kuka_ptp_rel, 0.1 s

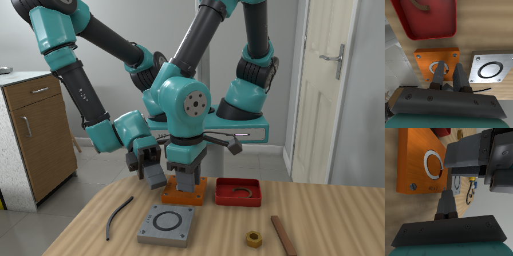R joints 12 49 131 149 57 -109, 560 -111 839, 80 45 -41, 36 19 91, 0. L joints -29 52 106 -30 36 -55, 573 -38 846, -1 0 -100, 93 -36 -1, 22. Camera 1085 0 1165, -94 -5 -35, -4 100 -4

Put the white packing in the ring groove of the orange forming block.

R: PTP_REL {A1 0.02, A2 0.04, A3 0.11, A4 0.03, A5 0.13, A6 -0.09}
L: PTP_REL {A1 -0.15, A2 0.24, A3 -0.63, A4 0.64, A5 1.38, A6 0.27}
L: GRIP(0.0)
